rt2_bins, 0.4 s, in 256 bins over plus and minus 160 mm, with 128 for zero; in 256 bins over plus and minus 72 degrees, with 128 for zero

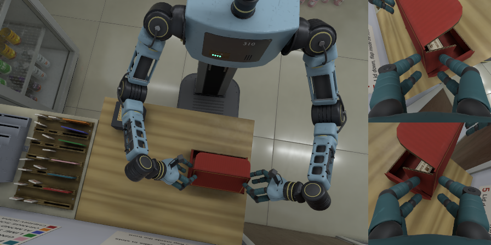R 520 -96 1003, -1 69 -73, 83 41 38, 31, tips 19 -24 131, 19 23 131, -19 23 131, -19 -23 131. L 528 133 1004, -5 -69 -72, -80 47 -38, 30, tips 18 23 131, 19 -23 131, -19 -23 131, -19 23 131. Base. Camera 531 -107 1919, -21 -3 -98, -12 99 0

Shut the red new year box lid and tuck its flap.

0 114 129 119 127 107 128 186 128 128 128 128 128 128 128 128 128 128 128 128 115 127 118 127 108 128 187 129 127 128 128 128 128 128 128 128 128 128 128 128 128 128
